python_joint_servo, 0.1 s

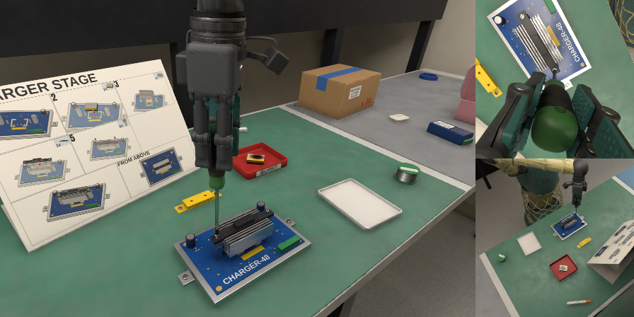R joints 141 17 61 88 -42 -85 0, 694 41 235, 0 1 -100, -83 56 0, 31. Torso joints 470. Base. Camera 341 163 440, 79 -34 -51, -38 -92 3
arm.servo_j([2.455, 0.299, 1.062, 1.539, -0.727, -1.476, -0.006])
arm.gripper.move(0.031)
torso.move(0.470)
base.move(0.000, 0.000, 0.000)

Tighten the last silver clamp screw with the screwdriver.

arm.servo_j([2.523, 0.255, 0.952, 1.545, -0.643, -1.413, 0.428])
arm.gripper.move(0.022)
